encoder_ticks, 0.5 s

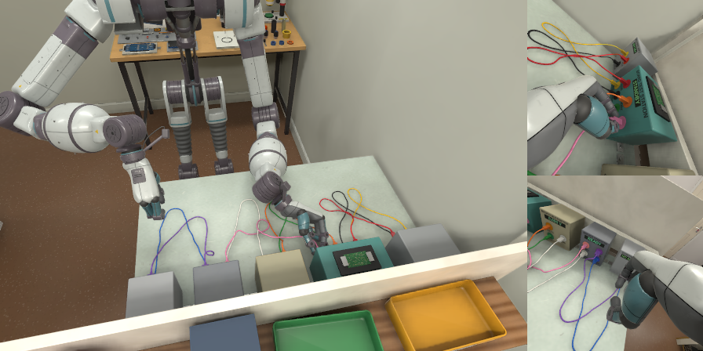R joints 52 48 -52 124 31 -79 64, 610 -134 163, 1 14 -99, 100 -1 1, 10, tips 24 37 133, 26 80 135, 9 54 93. L joints 25 11 -12 94 -40 -64 155, 784 324 67, 95 1 -30, 12 -94 33, 0, tips 16 -47 152, 24 -73 155, 9 -57 78. Torso joints 536. Base. Camera 1180 28 943, -63 17 -76, 21 98 4
2643,2599,1456,3463,2403,1154,2776,10,24,37,133,26,80,135,9,54,93,2329,2170,1913,3120,1593,1323,3810,0,16,-47,152,24,-73,155,9,-57,78,536,0,0,2048

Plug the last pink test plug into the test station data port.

2643,2599,1456,3462,2404,1155,2776,10,24,36,133,26,80,135,9,55,92,2327,2171,1913,3120,1588,1330,3813,0,23,-69,144,28,-49,145,9,-56,78,536,0,0,2048
